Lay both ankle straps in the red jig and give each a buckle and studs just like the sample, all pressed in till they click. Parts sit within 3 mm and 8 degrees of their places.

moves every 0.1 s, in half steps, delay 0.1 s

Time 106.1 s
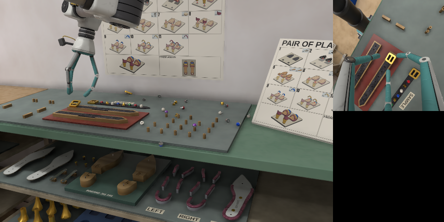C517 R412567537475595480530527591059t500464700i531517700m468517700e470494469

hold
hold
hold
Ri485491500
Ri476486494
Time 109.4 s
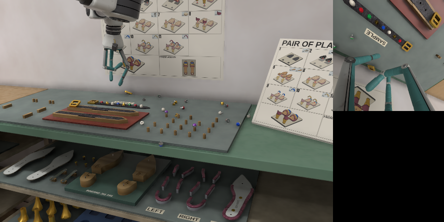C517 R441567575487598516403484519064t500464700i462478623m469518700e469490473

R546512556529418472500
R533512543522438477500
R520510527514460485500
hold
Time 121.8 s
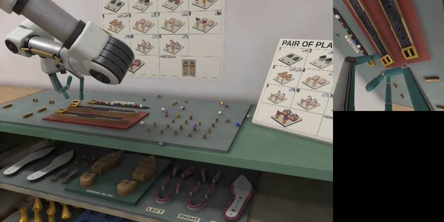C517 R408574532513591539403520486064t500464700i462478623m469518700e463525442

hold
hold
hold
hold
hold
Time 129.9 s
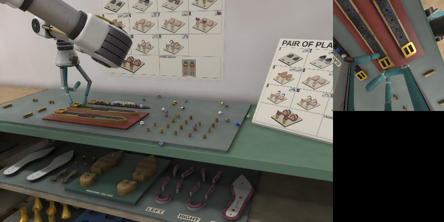C517 R409579534502600498401502490065t500461699i462478623m470515699e460519462

Rt500503501m502501501
Rt500506500m508495499
Rt500508499m508493499
Rt500508499
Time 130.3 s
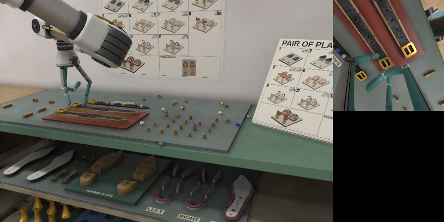C517 R409579534503600498401502490069t500462700i462478623m465522701e460519462

Rm502498500
Rt500499500
Rt500493501
Rt500488501
R498498499t500484501
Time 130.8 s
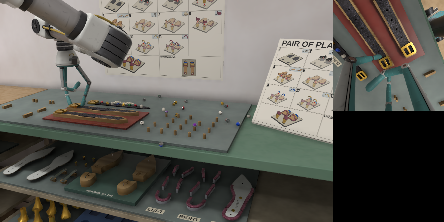C517 R409579534502600498401502490061t500467699i462478623m470518700e460519462

R498488499t500486501e504486497
R498472499t500494501e504470497
R498452499t500506500e504452497
R498436499t500511499m499500500e504440500
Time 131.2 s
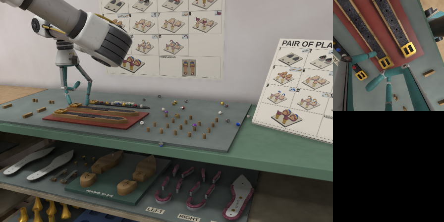C517 R409578534502600498401502490072t500451701i462478623m470518700e460517462

R498434499t500510499e504438500
R498438499t500506499e503440499
R498442499e502442496
R498444499e502442496
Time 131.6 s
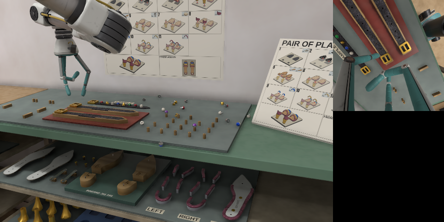C517 R409568534502600498401502490065t500463700i462478623m470518700e460508462

R496450498e500444496
R496466498e500458496
hold
hold
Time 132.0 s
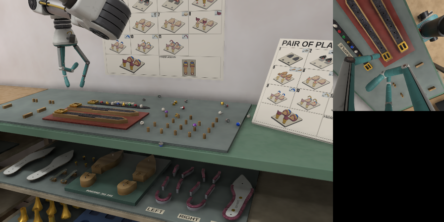C517 R409560534502600498401502490064t500464700i462478623m470518700e460499462

hold
hold
B500498500
B500492500
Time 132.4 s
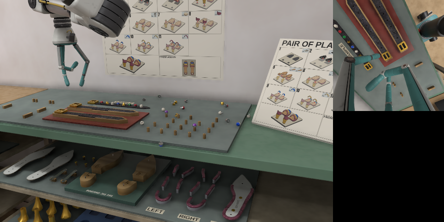C517 R409560534502600498401502490064t500464700i462478623m470518700e460498462

B500481500
B500469500
B501458500
B501448500
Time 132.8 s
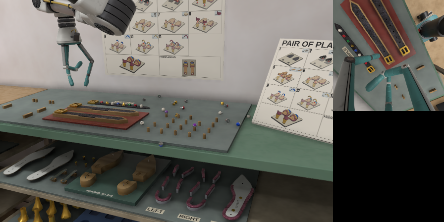C517 R416559531503600497401503490064t500464700i462478623m470518700e467498459

B501441500
B501437501
B501436501
B500436500
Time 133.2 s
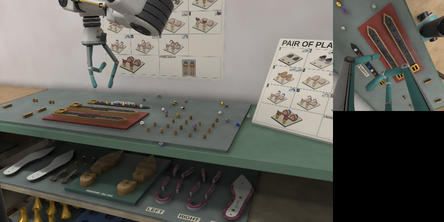C517 R441559521502600498401502490064t500464700i462478623m470518700e490498450

B500438500
B501442500
B501448500
B501456500
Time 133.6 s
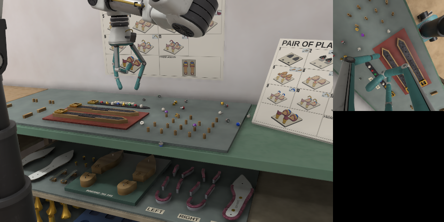C517 R465559512502600498401502490064t500464700i462478623m470518700e513498441

B500467500
R490496502 B500479500
B500491500
hold
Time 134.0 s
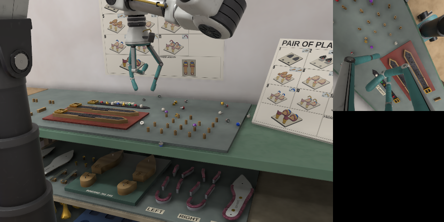C517 R477559507502600498401502490064t500464700i462478623m470518700e526498437

hold
hold
hold
hold
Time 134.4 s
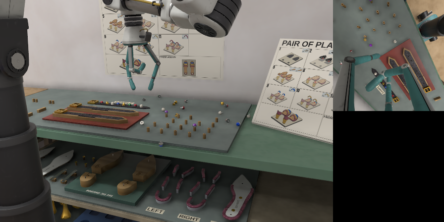C517 R474559509503600498401502490064t500464700i462478623m470518700e526498437

hold
hold
hold
hold
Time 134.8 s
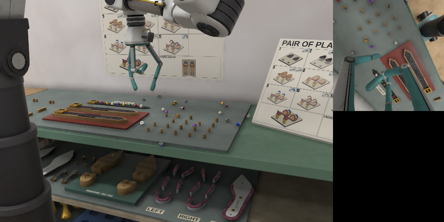C517 R476559508502600498401502490064t500464700i462478623m470518700e527498436

Rt500510500m507495500
Rm510493500
Rt500510501m510493500
Rt500510500m509495499
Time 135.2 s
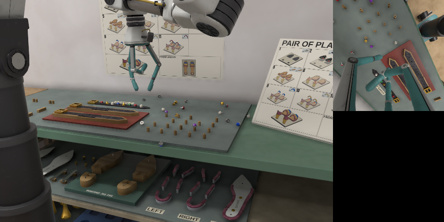C517 R476559508502600498401502490052t500473700i462478623m477513700e527498436

hold
hold
Rt500502500
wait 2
R509494504503514504500
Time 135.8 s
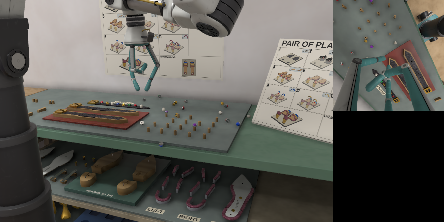C517 R476559508502600498401502490041t500482700i462478623m484509699e527498436

R523494511503530508500
R549498524504554515500
R570508534503574521500
R589520545503588526500
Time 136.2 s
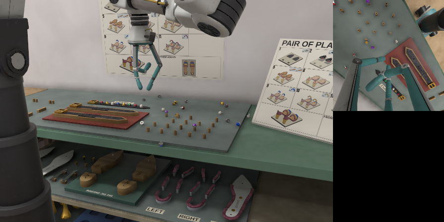C517 R479559510498600499400498503040t500482700i462478623m484509699e528498434

R600528551501596530500
R603538552497598530500
R603544554494596530500
R603550554489594532500
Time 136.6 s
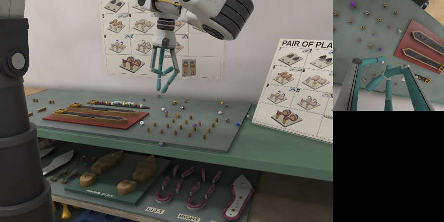C517 R493563518483599503415484550040t500482700i462478623m484509699e531499428

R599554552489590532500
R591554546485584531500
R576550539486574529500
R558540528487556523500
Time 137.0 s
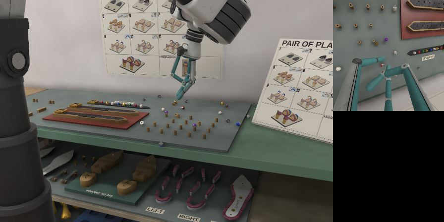C517 R508572527469595508454477586040t500482700i462478623m484509699e528501429

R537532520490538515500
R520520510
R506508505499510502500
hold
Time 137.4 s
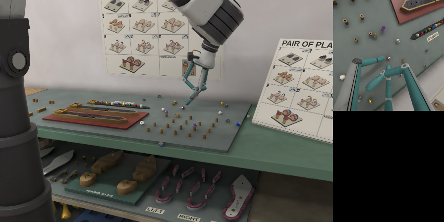C517 R516578532461591511481480596040t500482700i462478623m484509699e526502433

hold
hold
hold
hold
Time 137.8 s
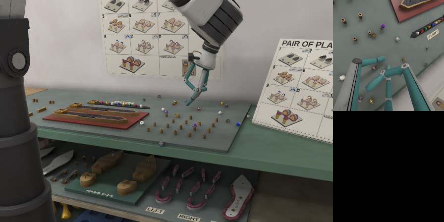C517 R516578532461591512482479596040t500482700i462478623m484509699e526502433

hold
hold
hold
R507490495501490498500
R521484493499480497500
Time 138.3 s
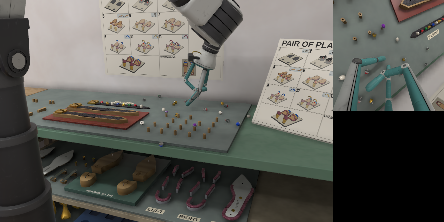C517 R516578532461591512482479596040t500482700i462478623m484509699e526502433

R549482486498460495500
R573484482498442495500
R586494479498434495500
R584500478500434496500
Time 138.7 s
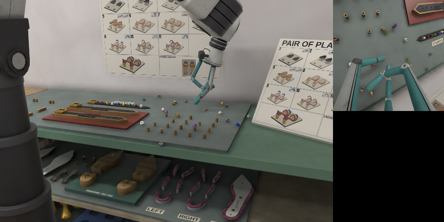C517 R524576530462592503461481590040t500482700i462478623m484509699e526498438

R564504482499448497500
R544506483499462497500
R523504489
R508502493
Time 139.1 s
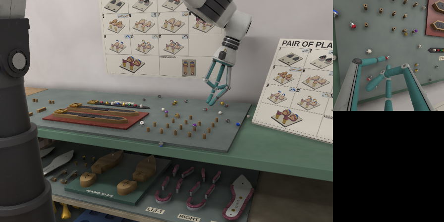C517 R535578527463593492437481575040t500482700i462478623m484509699e524491449

R502498496500496500500
hold
hold
hold
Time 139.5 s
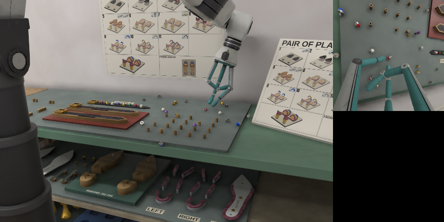C517 R536578526463592491435481574040t500482700i462478623m484509699e523489451

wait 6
R494496495
hold
hold
hold
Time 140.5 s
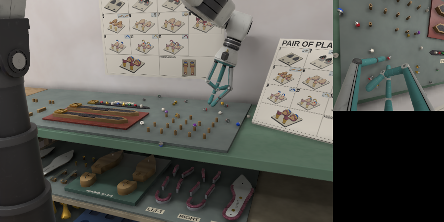C517 R536578526463593491435481574040t500482700i462478623m484509699e523489451

R497496496
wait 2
R489498495501500498500
R479504492501498498500
R473508491
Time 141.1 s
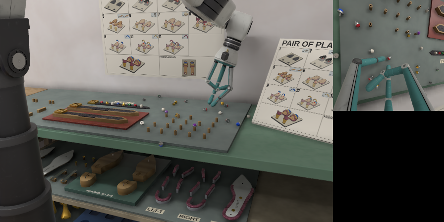C517 R536578526463593491435481574040t500482700i462478623m484509699e523490451

R472508493501496498500
R476514495
R480518495
R487518496
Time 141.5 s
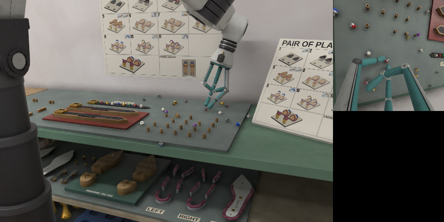C517 R532580525464593491434482572040t500482700i462478623m484509699e524492448

R490512497
R495506497
hold
hold
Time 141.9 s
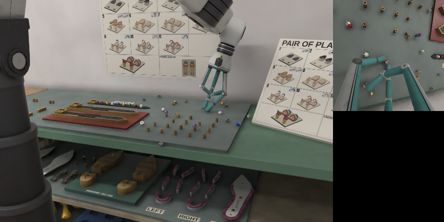C517 R531583525464593491433482572040t500482700i462478623m484509699e523494448

hold
Rt500503501m502499501
hold
Rm502499501
Rt500505499m503498500
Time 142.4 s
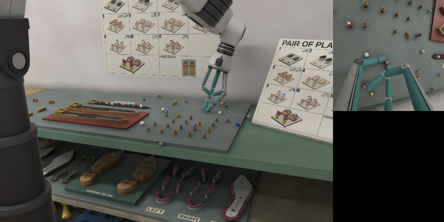C517 R531583525464593491433482572038t500485701i462478623m485509700e523494448

Rt500506498m504498499
Rm504498499
Rt500504499m504497499
Rm503496499
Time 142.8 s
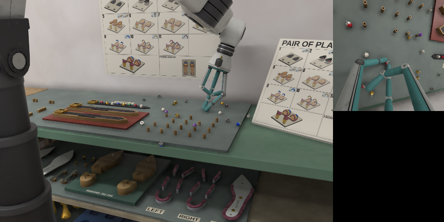C517 R531583525464593491433482572033t500489699i462478623m488508700e522494448

Rm503495499
Rm503494499
Rt500501499
Rm504494498
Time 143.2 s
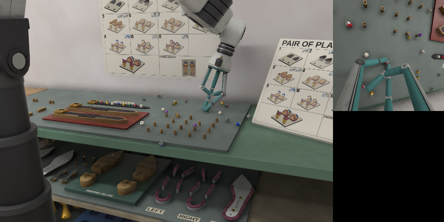C517 R531583525464593491433482572033t500490700i462478623m488507700e522494448

hold
hold
hold
hold
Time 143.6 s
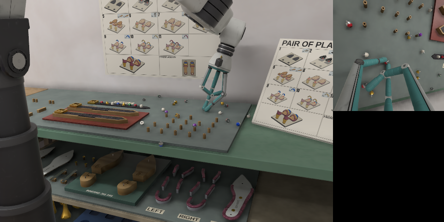C517 R531583525464593491433482572033t500488699i462478623m488506700e522494448

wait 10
R485486495506494501500
R470478494514486503500
R439470488531474504500
R410470483545462504500e545534384
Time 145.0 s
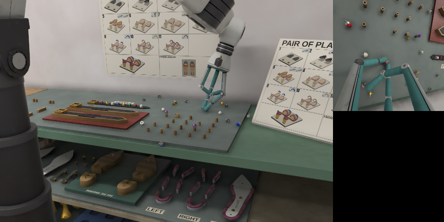C517 R530582525464593492432480570033t500488699i462478623m488506700e524495445

R383474479555452502500
R366476475559448502500
R354482476561446498500
R349484476562448497500
